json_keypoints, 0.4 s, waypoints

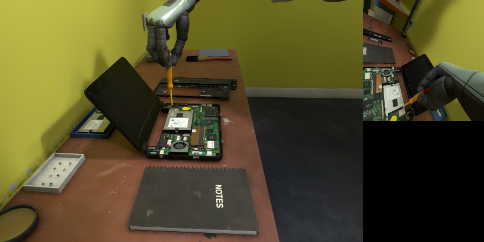R 373 504 170, -3 7 -100, -68 73 7, 4, tips 20 44 148, 31 66 150, 8 69 150, -14 52 67. Camera -289 379 359, 86 13 -49, 13 -99 -4
{"arm": {"points": [376.5, 495.9, 289.4, 380.9, 495.1, 168.9, 364.7, 512.7, 170.6], "thumb": [19.9, 44.5, 147.9], "index": [30.7, 66.1, 149.6], "middle": [8.2, 68.9, 150.0], "ring": [-13.5, 51.8, 67.4]}}

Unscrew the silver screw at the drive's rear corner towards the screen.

{"arm": {"points": [371.1, 494.9, 289.5, 373.9, 494.4, 169.1, 368.8, 513.7, 170.6], "thumb": [20.9, 61.4, 142.0], "index": [28.2, 56.1, 145.4], "middle": [8.1, 60.1, 145.9], "ring": [-13.5, 51.4, 67.7]}}
